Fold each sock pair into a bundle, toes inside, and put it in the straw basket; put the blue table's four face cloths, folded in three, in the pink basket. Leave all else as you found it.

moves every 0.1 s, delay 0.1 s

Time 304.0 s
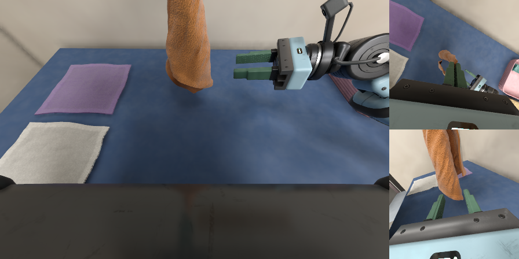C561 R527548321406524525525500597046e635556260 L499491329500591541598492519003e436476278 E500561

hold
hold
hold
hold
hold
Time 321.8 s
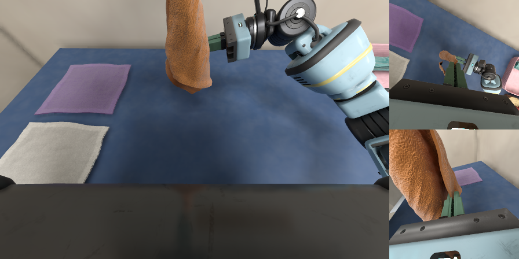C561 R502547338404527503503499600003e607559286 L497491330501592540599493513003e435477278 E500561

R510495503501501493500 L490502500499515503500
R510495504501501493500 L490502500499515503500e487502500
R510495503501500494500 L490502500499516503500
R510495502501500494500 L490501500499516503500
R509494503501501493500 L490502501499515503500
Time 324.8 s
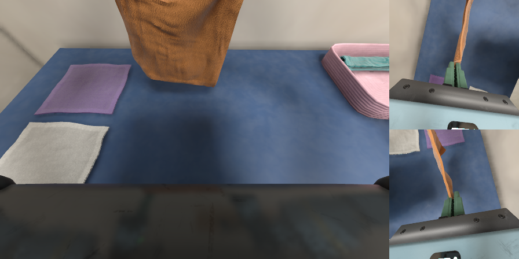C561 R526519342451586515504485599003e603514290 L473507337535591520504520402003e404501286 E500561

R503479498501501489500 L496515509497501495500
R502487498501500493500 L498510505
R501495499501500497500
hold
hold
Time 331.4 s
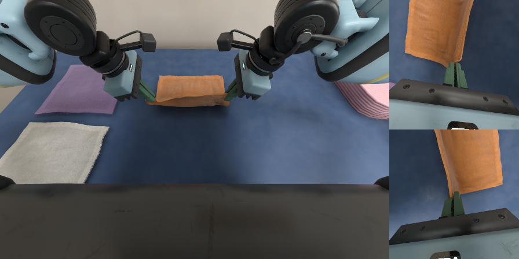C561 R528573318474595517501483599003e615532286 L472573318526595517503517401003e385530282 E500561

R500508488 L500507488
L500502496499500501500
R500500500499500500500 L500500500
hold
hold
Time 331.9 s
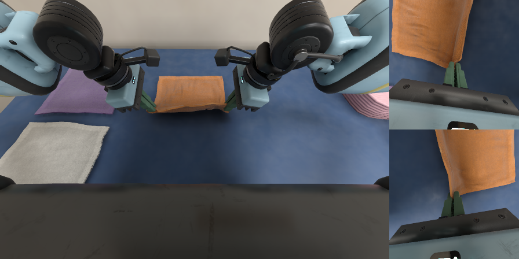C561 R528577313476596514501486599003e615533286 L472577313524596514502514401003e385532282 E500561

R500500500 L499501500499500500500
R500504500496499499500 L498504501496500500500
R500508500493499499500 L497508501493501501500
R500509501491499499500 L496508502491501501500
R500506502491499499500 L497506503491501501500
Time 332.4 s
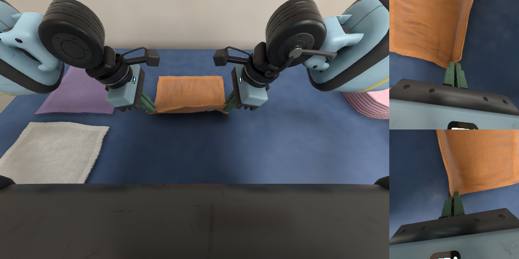C561 R528578313476597509500491600003e614534286 L471578313523597509502509400003e386533282 E500561

R500503504492499498500 L497503505492501501500
R501500506493499498500 L497501507493501502500
R501498508493499498500 L497498509493501502500e506495505
R501497510493499498500 L497497511493501502500
R501497512493500498500 L496496512493501502500
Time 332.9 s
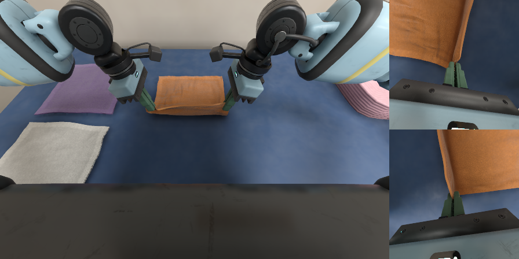C561 R528580316479598494498506600003e610535289 L470580316522597494500494400003e389533285 E500561

R501497512494500498500 L496497512493500502500
R501498512494499499500 L496498512494500502500
R501499511494499499500 L497499512494501502500
R502500511494500498500 L497500512494501502500
R502501511494499498500 L497502512494501502500
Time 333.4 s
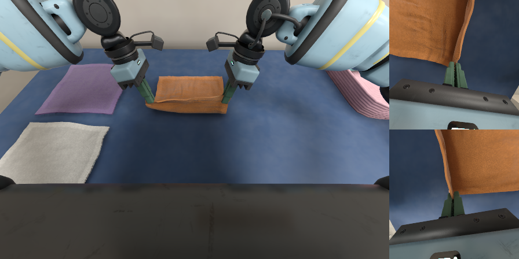C561 R527579322481596482497518598003e604535293 L469579323520596482498482402003e394533289 E500561

R502503511494499498500 L497503512494501503500
R502504511494500498500 L498504512494500503500
R502504511495500498500 L499504511495500502500
R502505511495499498500 L498505511495501502500
R502506510494499498500 L498506511494501502500
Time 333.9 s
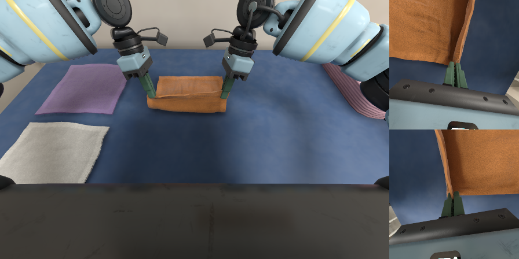C561 R527580328483594472497528596003e597536296 L469580329518594472498471404003e401534293 E500561

R502506510494499498500 L498506510494501502500
R502506509495499499500 L498506509494501502500
R502507508495500499500 L498507509495500502500
R502508508494500499500 L498509509495500502500
R501509508494499498500 L498509509494501502500
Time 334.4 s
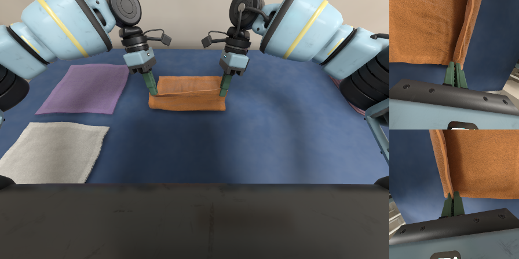C561 R527584332485591462496538592003e589538298 L469583334516591462497461408003e409536296 E500561

R502510508494499498500 L498510508494501502500
R502510507495500498500 L498510507495501502500
R502506504497500499500 L498506504497500501500
L498502501499500501500
hold
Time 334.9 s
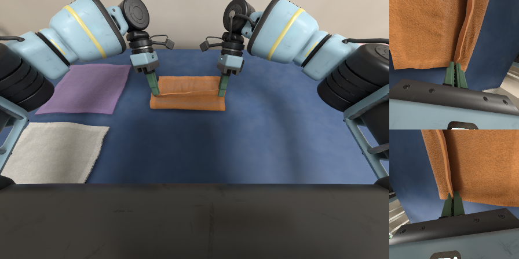C561 R527588336487587453496547588003e581540300 L469587337514587453497453412003e417539299 E500561

hold
R502501501500500499510 L498501500500500501510
R502501501500500499505 L498501501500500501505
R502500501500500500507 L498500501500500501506
R500499502 L500499502
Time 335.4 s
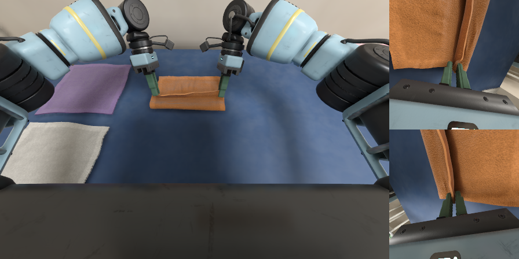C561 R528588336487587453496547588005e581540300 L468588337514587453497453412007e417539299 E500561

R500499503500500500508 L500500502500500500510
R500499503 L500500503
R500499504 L500500504
R500499505501500499500 L500500505501500501500
R500499506503500499500 L500499507503500501500
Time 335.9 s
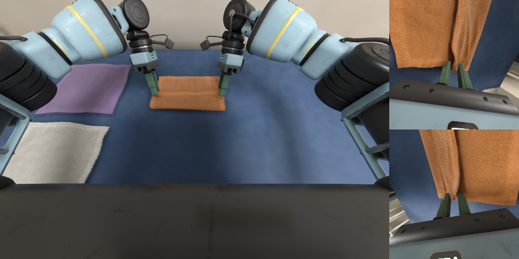C561 R528588337487587453496547588018e580540300 L468588339514587453497453412018e419539299 E500561

R500497509504500499500 L500498510504500501500
R500496513505500498503 L500496513505500502503e507491502
R499496516506500498500 L500495515506500502500
R499495516506500499500 L500495516505500502500
R500496511 L501497511503501501500
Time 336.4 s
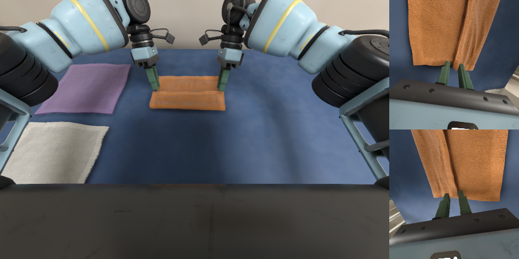C561 R528586343489591460497540592021e576537301 L468586344511591460499460408021e422535300 E500561

R501499504501500499500
hold
hold
hold
L500500500
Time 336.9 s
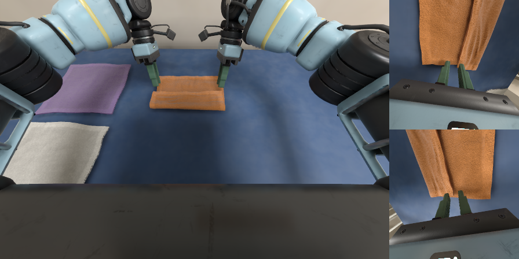C561 R528585346490592463498537593021e574536301 L468585347510592462498462407021e424535301 E500561

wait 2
R500493508505500499506 L501493507505500502506
R500487517510500497513 L501486515511500503513
R499486520513500496500 L502486519513500504500
R499492521513500496503 L501492520512500504503
R500497522512500496500 L502498521512500504500
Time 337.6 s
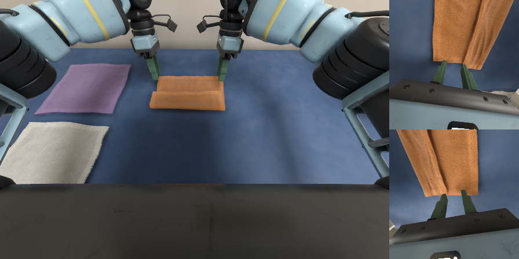C561 R528580352494597476499524597037e573532301 L469580354506597476500476403037e425531301 E500561

R500502523511500497503 L502502522512500503503
R499507524511499497500 L502507522511500503500
R499511524510500498500 L502510522510500503500
R499509515507500499500 L501509514506500502500e507498501
Le502497500
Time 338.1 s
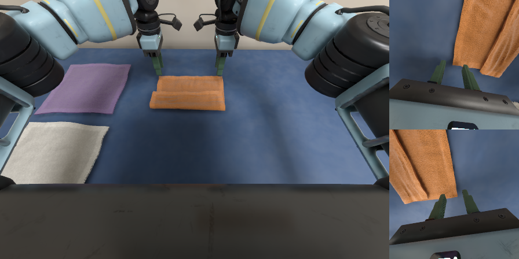C561 R527583365500600495499505600040e568531301 L470583365500600496500496400040e429530301 E500561

L500499500
R500499500
hold
hold
R500506497 L503506498
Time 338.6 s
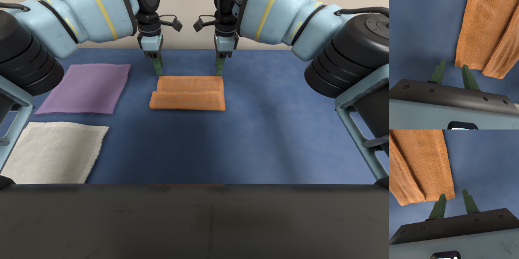C561 R527583365500600497499503600040e568531301 L470583365500600496500496400040e430529301 E500561

R501511495 L505511496
R501514495 L505513495
R500512496 L503512497
R500511498 L501511498
R500509500e500501500 L500509500
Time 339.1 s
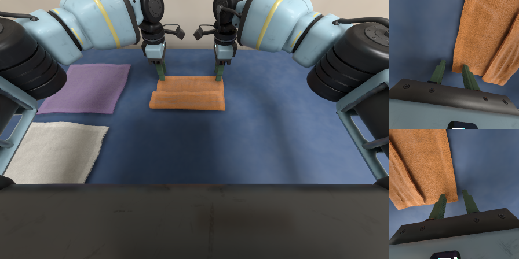C561 R528589363500600497499503600040e571534301 L472589364500600496500496400040e429532301 E500561

R500508500 L500508500
R500506500 L500507500
R500504500 L500504500
R500503500
L500503500
hold
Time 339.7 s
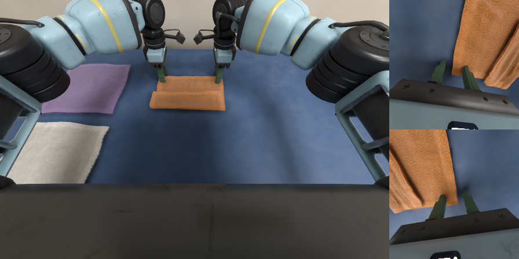C561 R528592363500600497499503600040e571535302 L472592364500600496500496400040e429534301 E500561

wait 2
R500502500500500500495 L500502500500500500495
R500502499 L500502499
R500502498500500500494 L500502498500500500494
R500502497 L500502497
R500502497500500500490 L500502497500500500494
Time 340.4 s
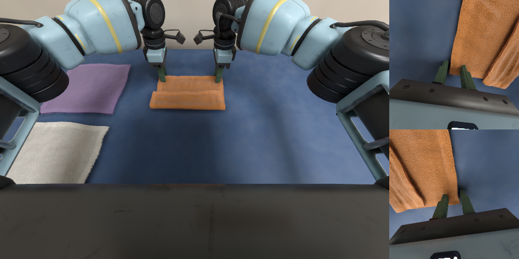C561 R528592362500600496499504600029e572534302 L472592363500600496500496400029e428534301 E500561

R500502497500500500490 L500502497
R501502498500500500497 L499503497500500500492
R501502497 L499502497
R501502497500500500494 L499502497500500500495
R500502497 L500503497
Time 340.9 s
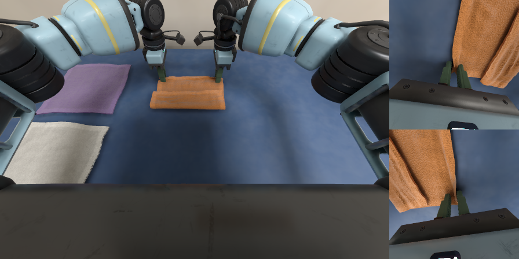C561 R528591361500600496499504600011e574534301 L472592361500600496500496400010e426534301 E500561

R500503497500500500497 L500503497500500500497
R500503497 L500503496
R500503497500500500495 L499503497
R500502497 L499503497
R500503497 L500503497
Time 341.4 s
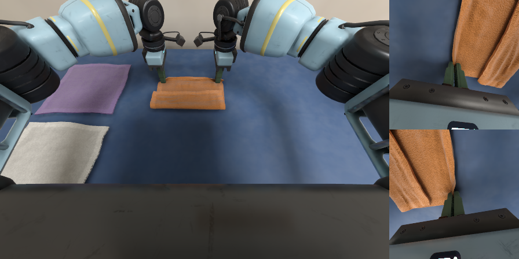C561 R528591359500600497499503600003e576534301 L472592360500600497501497400004e424534301 E500561

hold
hold
hold
R500497498501500500500 L499497498502500500500
R500491497503500500500 L499491497503500500500
R500487496504500500500 L498487496504500500500
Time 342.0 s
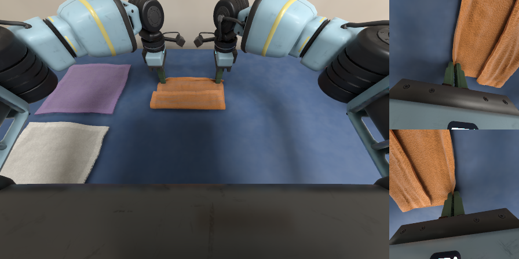C561 R528591358500600497499503600003e577534301 L472591359500600498500498400004e422533300 E500561

R500486495504500500500 L499486495504500500500
R500488495504500500500 L499488494504500500500
R501489495505500500500 L499489494505500500500e488488496
R500490494505500500500 L499490494505500500500e487490495
R500490493505500500500 L499490493505500500500
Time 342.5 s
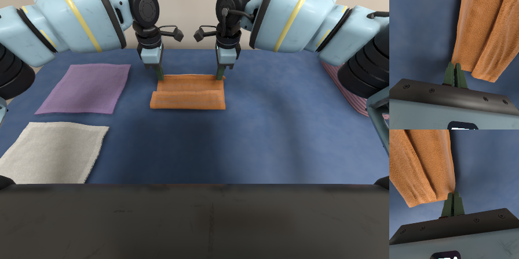C561 R528584356500600506499494600003e584530299 L471585356500600506501506400004e416529298 E500561

R500491492506500500500 L499491492505500500500
R500491491506500500500 L500491491506500500500
R500492489506500500500 L500492490506500500500
R500493489506500500500 L500493488506500500500
R499495488506500500500 L499495489506500500500
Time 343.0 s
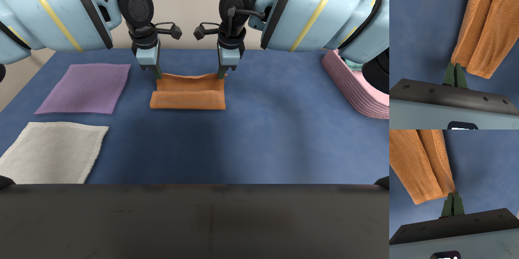C561 R528579351500599516500484599003e590526297 L471579351500599516500516401004e409525295 E500561

R500497489506500500500 L499496489506500500500
R500499489506500500500 L499498488506500500500
R500500488506500500500 L500500488505500500500
R499501488506500500500e508494496 L500502488505500500500
R500502488506500500500e508495496 L499503488505500500500
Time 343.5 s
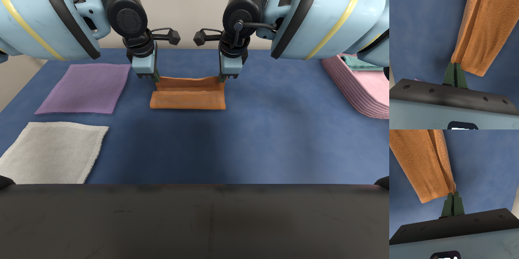C561 R527578345500596527499473596003e596525295 L471578345500596527500527404004e403524292 E500561

R500503488506500500500 L499503488506500501495
R500504488505500500500 L499504488506500501500e494497496
R500503488505500500500 L500503488505500500500
R500504488505500500500 L500504488505500499500
R500505489506500500500 L499505489505500500500
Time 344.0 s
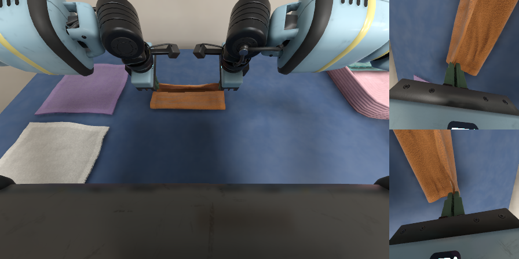C561 R527580338500593537500463593003e600524293 L470580339500593537500537407003e398524290 E500561

R500505490505500501500 L499505490505500500500
R500506490505500500500 L500506490505500500500
R500507490505500500500 L500507490505500500500
R500508491505500500500 L499508491505500501500
R500509491505500500500 L499509491505500500500
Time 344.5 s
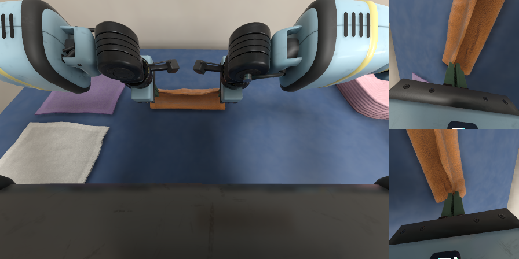C561 R527583333500589546499454589003e602525293 L470583333500589546500546411003e395526288 E500561

R500509491505500500500 L500510492505500500500
R499509492505500500500 L500509492505500500500
R500506495 L500506495
hold
R500500500
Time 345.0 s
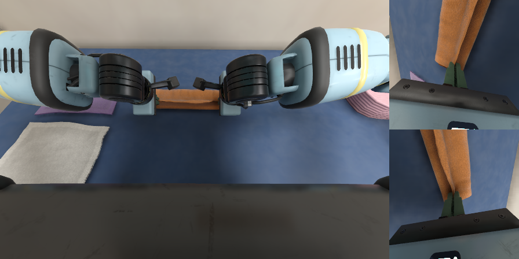C561 R527587328500585553499447585003e603528293 L470587329500585553500553415002e394529288 E500561

hold
L500499500501500500500
hold
R500500498 L500501497
R500501495500500500510 L500501495500500500510
R500501495500500500505 L499501495500500500505
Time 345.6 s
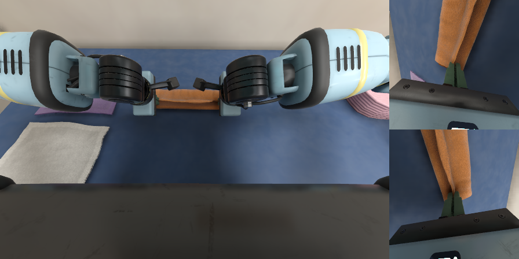C561 R527587328500585553499447585003e603528293 L470587329500585553500553415002e394529288 E500561

R500500497500500500503 L500500497
R501500498 L500500498
R501500498500500500506 L500500498500500500511
R500499499 L500499498
R500499498500500500504 L500499499500500500509
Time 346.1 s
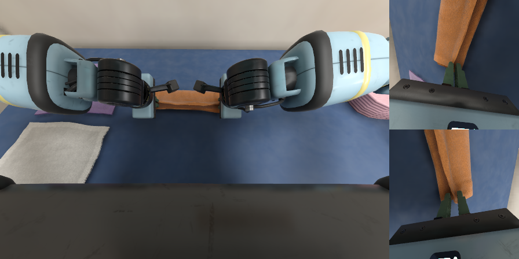C561 R527587326500585553499447585016e603528292 L470587327500585553500553415011e394529288 E500561

R500499497 L500499498499500500500
R500499495498500500500 L500499495498500500500
R500497492496500500500 L500497491496500500500e499493499
R500496488495500500500 L500496488495500500500
R500495485494500500500 L500495485494500500500
